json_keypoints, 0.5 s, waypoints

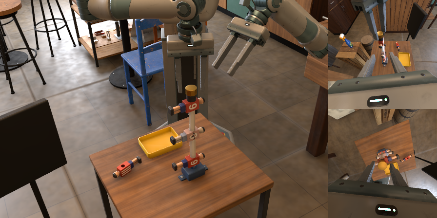R 676 -16 373, 0 0 -100, -1 -100 0, 56. L 587 95 381, 48 -60 -64, -78 -62 0, 54. Base. Camera 1607 -67 978, -81 -3 -59, 1 100 -6
{"right": {"points": [675.7, -15.5, 492.6, 676.2, 22.4, 372.6, 675.5, -53.6, 372.7]}, "left": {"points": [529.9, 167.1, 457.7, 558.3, 72.0, 380.7, 616.1, 118.3, 380.5]}, "base": [0.0, 0.0, 0.000]}

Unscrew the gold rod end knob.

{"right": {"points": [676.1, -15.8, 493.1, 676.4, 1.2, 373.1, 676.1, -33.1, 373.1]}, "left": {"points": [529.0, 166.2, 458.4, 557.6, 71.1, 381.7, 614.9, 117.1, 381.3]}, "base": [-0.2, 0.6, -0.001]}
